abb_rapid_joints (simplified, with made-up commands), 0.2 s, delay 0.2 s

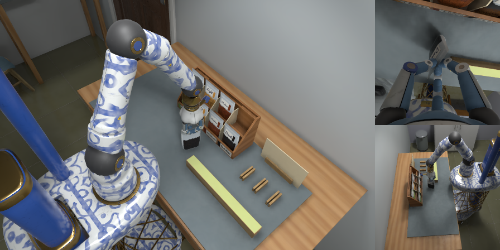R joints -21 26 -20 126 18 30 101, 424 23 139, 0 1 -100, -40 -91 0, 0, tips 0 -9 146, 6 4 145, -6 4 146. Torso joints 565. Base. Camera -55 -486 1078, 41 45 -79, 74 -67 0
MoveAbsJ [-20.8,26.1,-19.8,125.9,17.8,30.5,101.2], v10, fine, tool0;
g_MoveTo 0.0;
Set_thumb [0.0,-9.5,145.9];
Set_index [6.2,4.1,145.4];
Set_middle [-5.7,4.0,145.8];
Set_torso [564.9];
Set_base [0.0,0.0,0.0];

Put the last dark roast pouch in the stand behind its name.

MoveAbsJ [-18.6,21.3,-19.2,122.8,11.8,37.6,90.3], v150, fine, tool0;
Set_thumb [0.0,0.6,140.7];
Set_index [-5.6,-3.4,137.6];
Set_middle [6.3,-3.6,137.9];
Set_base [-0.1,0.0,0.0];
